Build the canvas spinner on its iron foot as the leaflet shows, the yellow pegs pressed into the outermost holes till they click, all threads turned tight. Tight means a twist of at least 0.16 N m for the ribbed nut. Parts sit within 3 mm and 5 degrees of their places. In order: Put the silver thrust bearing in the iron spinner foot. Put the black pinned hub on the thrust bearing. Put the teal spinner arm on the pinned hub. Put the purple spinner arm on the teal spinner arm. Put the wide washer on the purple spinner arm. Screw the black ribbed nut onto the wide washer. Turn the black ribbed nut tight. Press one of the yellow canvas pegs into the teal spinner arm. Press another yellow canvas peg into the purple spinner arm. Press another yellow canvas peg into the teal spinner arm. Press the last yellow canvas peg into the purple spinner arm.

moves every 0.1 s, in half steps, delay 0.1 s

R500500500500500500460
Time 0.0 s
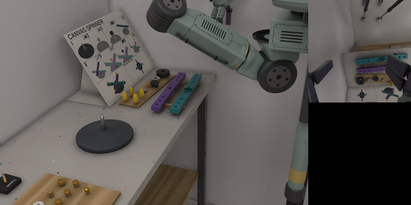C527 R559592572500600500451500413120e506558504

R485508504500504500460
R462522508500512500460
R439536515500520500460
R424546518500526500460
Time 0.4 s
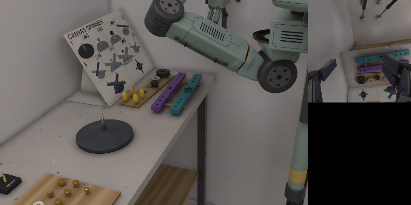C527 R552596574500600500444500417099e503564503

R419550520500528500460
R417550519500528500464e485536477
R417548519501528503500e492518471
R414548520501528503500e496508471
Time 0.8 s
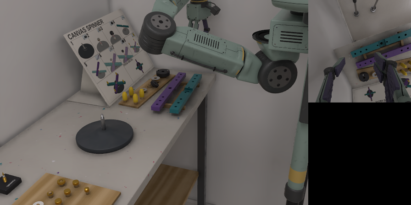C527 R536606577501600500430500429067e499573501

R416550521502528501500e495510478
R416550521502528501500e491524487
R416550521501528503500e491528496
R416550521501528503500e496512494
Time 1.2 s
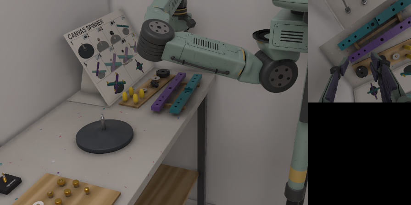C527 R515618582501600500415500447054e497578496

R416548521502528501500e497512496
R417546519502528501500
R429546516501524503500
R452540512501518503500
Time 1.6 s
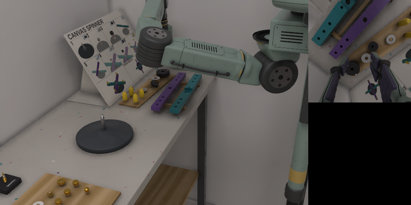C527 R500628585501600500407501464054e496581496

R474526507501512503500
R489512504
hold
hold
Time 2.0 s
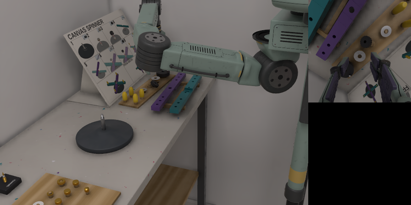C527 R495632587500600500404500470054e495585497

R500502500
R500520500
R500538500500500500491
R500542500
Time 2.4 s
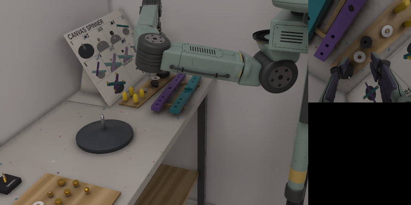C527 R495635587500600500405500470054e495586497

R500536500
R499520502
hold
hold
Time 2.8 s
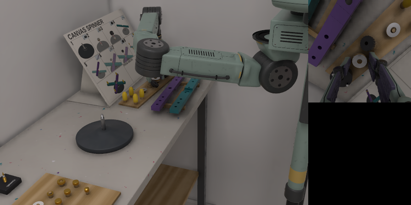C527 R495641587500600500405500470045e494590497

R501498498500500500486
hold
R500500500
hold
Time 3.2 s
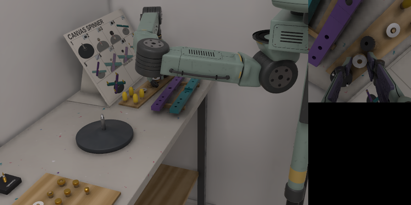C527 R495641587500600500405500470034e494589497

hold
hold
R500500500500500500490
R500490500500500500490
R499476497500500500490
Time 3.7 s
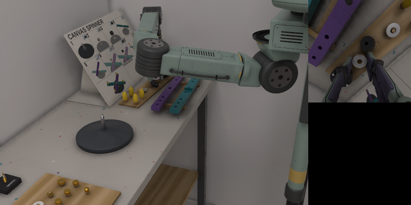C527 R495640587500600500405500470034e495589497

R495458487500498500500
R486446471500492500500
R473454442500482500500
R463470417501474498500
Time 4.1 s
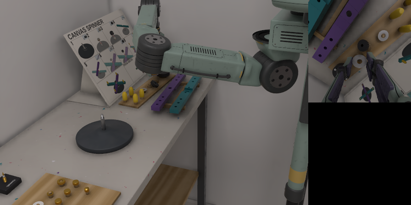C527 R493632582499600500406500466034e495585494

R457482403501468498500
R456486400498468499500
R455488402498470499500
R456488404498470499500
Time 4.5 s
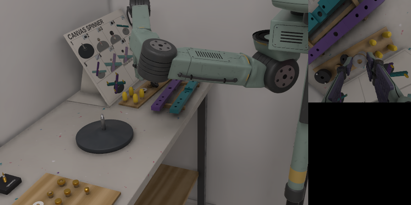C527 R484628561500600501416500446034e498584475

R457488403498468499500
R456486400497468501500
R455486402499470502500
R455488402500470500500
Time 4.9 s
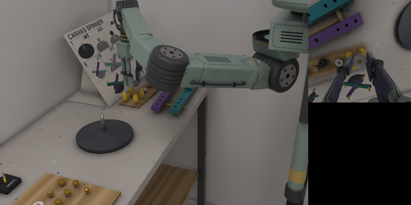C527 R475625540500600500431500428034e504584459

R456488400500468500500
R458488404498470499500
R457488403498470499500e541474453
R456488404499470502500e545458458
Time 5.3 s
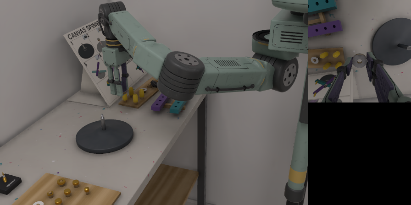C527 R464622516501600500452501412034e514582443

R455488402499468502500e541470462
R459490406500470500500e528492471
R466498425500474500500
R476506446497478501500
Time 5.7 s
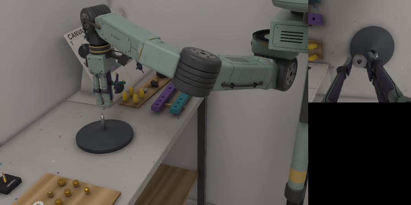C527 R456620498500600501470501404034e520578438

R489510472497488501500
R495508491
R500506500
hold
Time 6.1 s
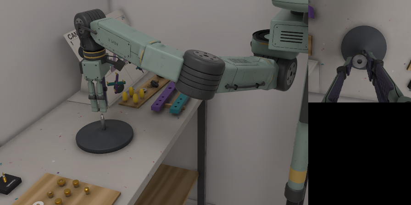C527 R454622492500600500478500403034e522579436

hold
hold
R499498484
R500498469
R499498475
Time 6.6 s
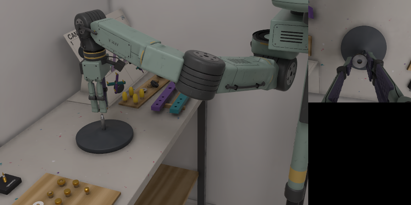C527 R454622490500600500478500403034e523580434

hold
hold
hold
R502514501
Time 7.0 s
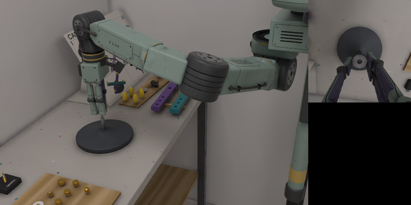C527 R454622488500600500478500403034e524580434

R502530501
R500540500
R498538499
R500538500
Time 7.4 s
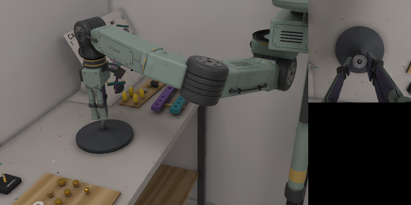C527 R454628488500600500478500403034e524582433

R500538500
R500536500
R500532500
R500520500
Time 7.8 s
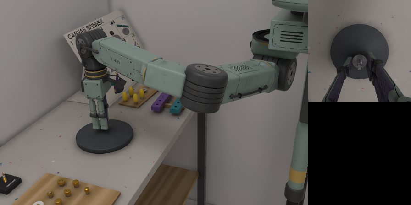C527 R454636488500600500478500403034e524586432

hold
hold
R500502500500500500516
hold
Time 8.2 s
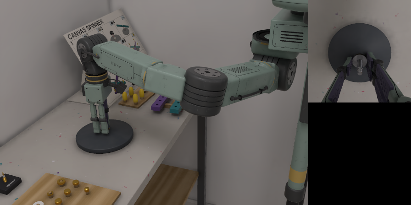C527 R454638488500600500478500403034e524588431

hold
hold
hold
hold
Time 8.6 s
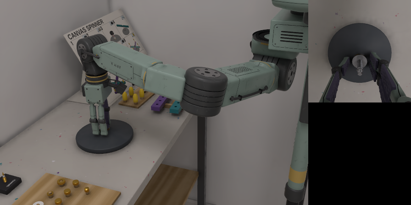C527 R454638488500600500478500403050e524588431

R500482500
R500450500
R501420503
R504404506
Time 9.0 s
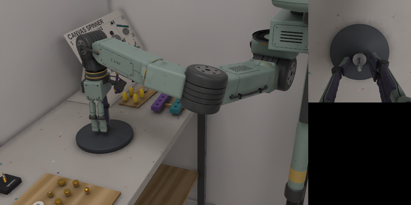C527 R454633488500600500478500403050e524585432

R513414529500498500526
R527444563500492500500
R537478588500488500500
R543502597501486498500
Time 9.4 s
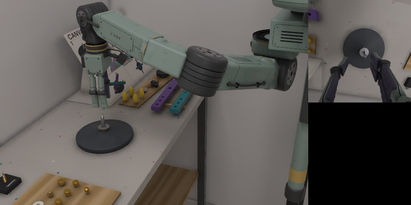C527 R458616497499600500481500402061e522575438

R543512597501486498500
R542514599500488500500e474486539
R544514600500488500500e473482545
R546514601501486498500e472484548
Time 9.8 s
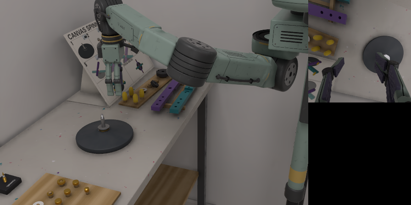C527 R466618516500600500490500400076e517573444

R543514597503486499500
R543516597502488501500
R542514599500488500500
R544512600500488500500e465504570
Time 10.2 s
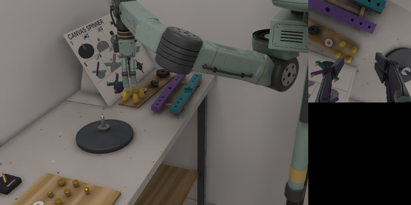C527 R475621538500600500500500400076e511570455

R544514600503488499500e461522574
R543516597503488499500e467516575
R543514597502486501500
R543512597502486501500
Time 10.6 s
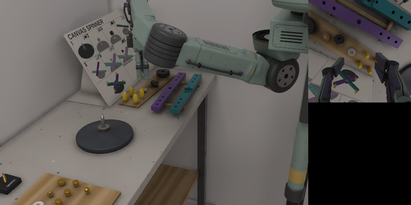C527 R485624559500600500510500400076e503572472

R543514597500488500500
R544514600500488500500
R542514599502488501500
R542514596502488501500
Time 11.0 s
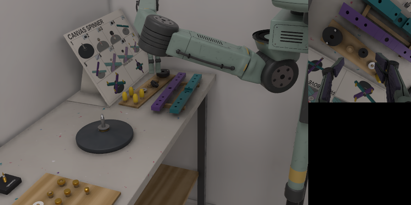C527 R494627581500600499520499402076e500571492

R538518586502488501500
R530520566502490501500
R518516540502494501500
R506508514
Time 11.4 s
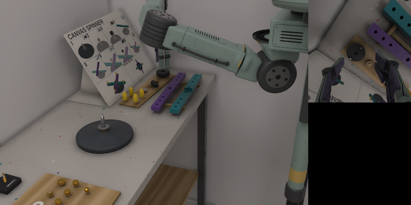C527 R502631599500600499528499404076e500572510

hold
hold
R500500500
R500512500
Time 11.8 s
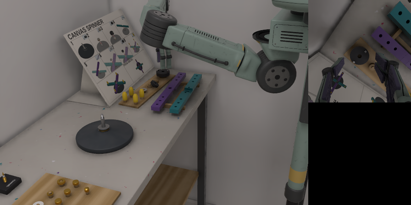C527 R503632601500600500529500404076e500573511

R500532500
R500542500500500500491
R500542500
R500528500
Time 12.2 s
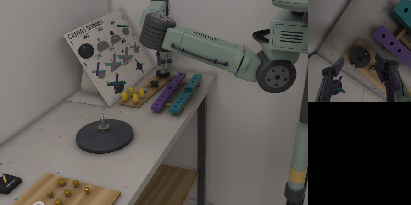C527 R503639601500600500529500404072e499576511

R500512500
hold
hold
R500500500501500498486
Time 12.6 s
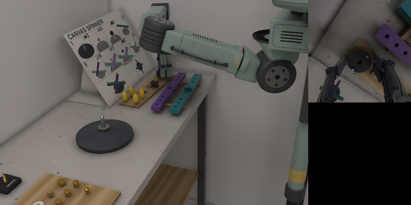C527 R503641601500600500529500404067e499577511

hold
hold
hold
hold
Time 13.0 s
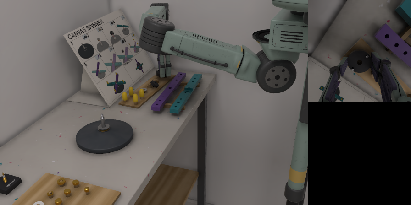C527 R503641601500600500529500404056e499577511

hold
R500494500500500500490
R500484500500500500490
R496468494499498502490
R492452480499496502500
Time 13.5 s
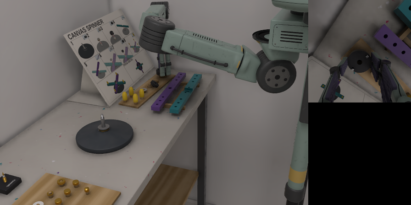C527 R502638601500600500530500404055e499575511

R483450458500488500500e498488459
R469464431501474498500e492504431
R460480413501468498500e493504414
R456486404498466499500
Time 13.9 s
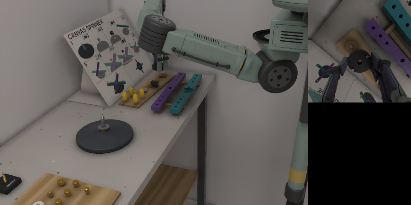C527 R497630587500600501545501411055e498574497

R458488404498466499500
R458490404498466499500
R457490403498466499500
R458490405498466499500
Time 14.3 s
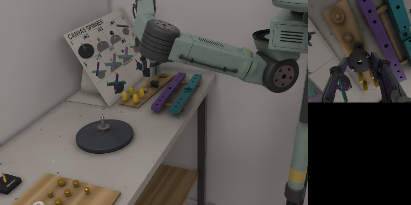C527 R489628569500600500564500423055e500572481

R458490405499466502500
R457490403499466502500
R458490405498466499500
R456490404498466499500
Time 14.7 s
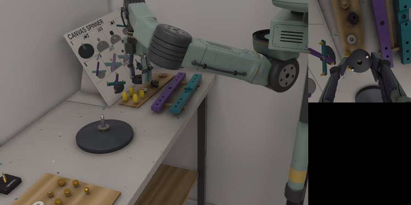C527 R478625545500600500583500445055e508571460

R458490405500468500500
R458490404500466500500
R458490405498466499500
R456490404498466499500
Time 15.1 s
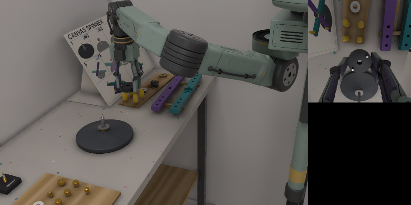C527 R469623524500600500594500467055e516571447

R457490403499466502500
R457490403499466502500
R458490404498466499500
R458490405498466499500
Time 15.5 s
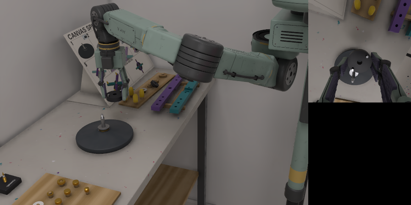C527 R461621506500600500599500489055e522571440

R461496416499470502500
R471504437499476502500
R482510460499482502500
R492510485
